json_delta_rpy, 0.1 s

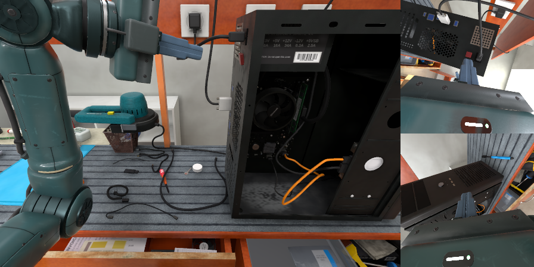R 356 -566 1197, 80 37 -47, -43 -20 -88, 0. L 452 12 1336, 52 -82 -24, 12 -21 97, 0. Base. Head 0 29. Camera 120 0 1364, 88 0 -48, 0 -100 0

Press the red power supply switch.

{"right": {"grip": 0.04}, "left": {"position": {"x": 2.7, "y": -9.4, "z": -5.0}}}
